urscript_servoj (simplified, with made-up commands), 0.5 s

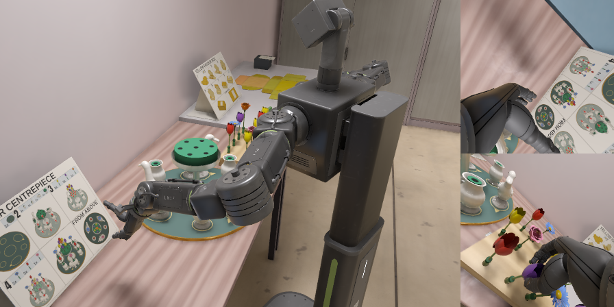R joints 92 87 -115 117 69 -33 16, 444 -348 120, 1 0 -100, 92 38 1, 26, tips 13 18 105, 20 56 105, 5 58 106, -8 34 56, -18 33 50. L joints 83 119 -109 121 60 -29 -153, 359 542 166, 96 17 -22, 21 3 98, 81, tips 13 12 103, 17 -91 104, 4 -92 105, -11 -92 102, -23 -90 84. Torso joints 755. Base. Camera -456 1015 864, 57 -67 -48, -75 -66 3
right: servoj([1.6143, 1.5233, -2.0122, 2.0441, 1.2005, -0.5792, 0.2791])
right: rq_move(173)
right: set_thumb([0.013, 0.018, 0.105])
right: set_index([0.020, 0.056, 0.105])
right: set_middle([0.005, 0.058, 0.106])
right: set_ring([-0.008, 0.034, 0.056])
right: set_little([-0.018, 0.033, 0.050])
left: servoj([1.4504, 2.0807, -1.9001, 2.1182, 1.0512, -0.5008, -2.6652])
left: rq_move(0)
left: set_thumb([0.013, 0.012, 0.103])
left: set_index([0.017, -0.091, 0.104])
left: set_middle([0.004, -0.092, 0.105])
left: set_ring([-0.011, -0.092, 0.102])
left: set_little([-0.023, -0.090, 0.084])
set_torso([0.755])
set_base([0.000, 0.000, 0.0000])

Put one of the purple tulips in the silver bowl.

right: servoj([1.6651, 1.5563, -1.9527, 2.0771, 1.2878, -0.6864, 0.2235])
right: rq_move(224)
right: set_thumb([0.013, 0.023, 0.104])
right: set_index([0.020, 0.052, 0.105])
right: set_middle([0.005, 0.057, 0.104])
right: set_ring([-0.008, 0.034, 0.054])
right: set_little([-0.018, 0.033, 0.048])
left: set_middle([0.004, -0.091, 0.105])
left: set_ring([-0.010, -0.092, 0.101])
left: set_little([-0.023, -0.090, 0.085])
set_base([0.000, 0.000, -0.0001])
